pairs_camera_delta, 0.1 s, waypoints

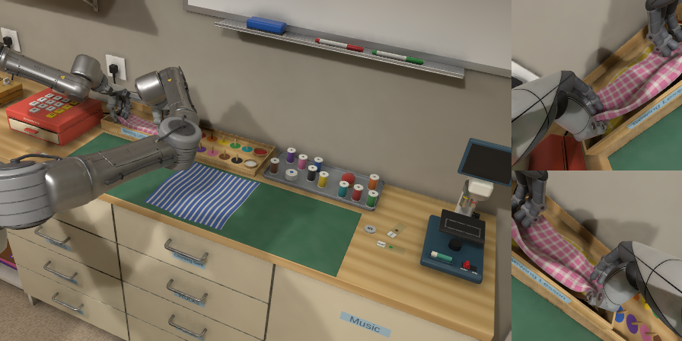R -307 -137 1590, -7 83 56, 31 -52 80, 23, tips 15 31 134, 25 70 135, 6 70 135, -11 71 132. L -474 -188 1645, -7 82 56, -50 46 -74, 22, tips 15 -31 134, 25 -69 135, 6 -70 135, -11 -70 131. Base. Camera 851, 7 -82 -56

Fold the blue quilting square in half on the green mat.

R: position x=+1 y=-13 z=-9 rotation rx=+0.3 ry=+0.0 rz=-0.1 grip=-1 thumb thumb_x=+0 thumb_y=+0 thumb_z=+0 index index_x=+0 index_y=+0 index_z=+0 middle middle_x=+0 middle_y=+0 middle_z=-1 ring ring_x=+0 ring_y=+0 ring_z=+0 | L: position x=+0 y=-13 z=-10 rotation rx=+0.3 ry=+0.3 rz=-0.4 grip=+1 thumb thumb_x=+0 thumb_y=+1 thumb_z=+0 index index_x=+0 index_y=+0 index_z=+0 middle middle_x=+0 middle_y=-1 middle_z=+0 ring ring_x=+0 ring_y=+0 ring_z=+0 | base forward=+0 left=+1 turn_left=+0.0
